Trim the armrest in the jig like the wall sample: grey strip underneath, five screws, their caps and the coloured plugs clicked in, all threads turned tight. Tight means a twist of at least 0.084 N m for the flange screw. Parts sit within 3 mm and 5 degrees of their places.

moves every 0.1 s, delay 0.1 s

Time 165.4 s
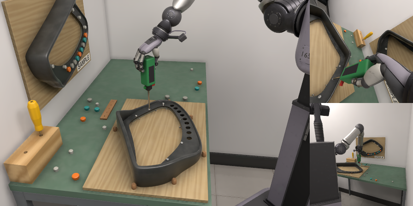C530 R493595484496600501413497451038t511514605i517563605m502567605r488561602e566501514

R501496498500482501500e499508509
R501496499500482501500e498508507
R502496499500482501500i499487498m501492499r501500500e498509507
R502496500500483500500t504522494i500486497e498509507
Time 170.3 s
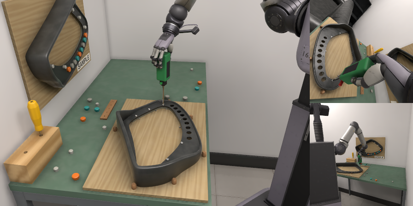C530 R508595493495600497440495420037t512515604i517564605m503566605r489559602e564494499

hold
hold
hold
hold
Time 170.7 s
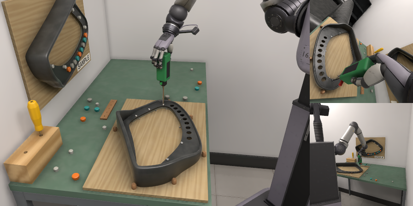C530 R508595493496600497440495420037t512515604i517564605m503566605r489559602e563494498

R501505499
hold
R501505499t502523494i499487497r502498499
hold
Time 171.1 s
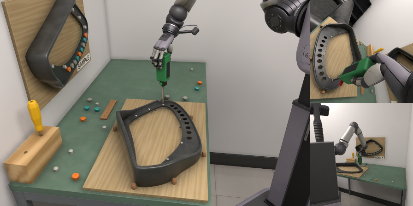C530 R507595493496600497440495420037t512515604i517564605m503566605r489559602e563494498

hold
Rt501524494
R501504500t501526493i499486497r501499500
hold
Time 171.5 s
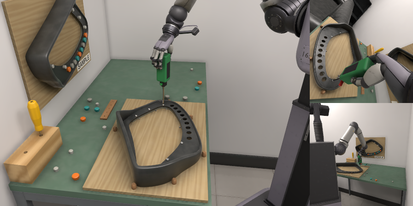C530 R508595493496600497440495420037t512515604i517564605m503566605r489560601e563495498

Rm499490498
hold
Rt507526493
hold
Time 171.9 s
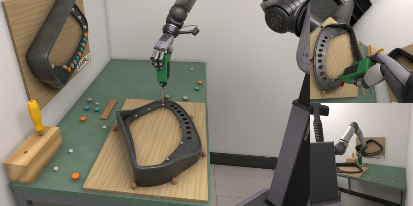C530 R508595493496600497440495420037t507515604i517563605m503567605r489562602e563495498

Rt513526494i499490498r501497499
Rt517525495
Rt521525495i499494499m498490498
Rt522523496r501498500
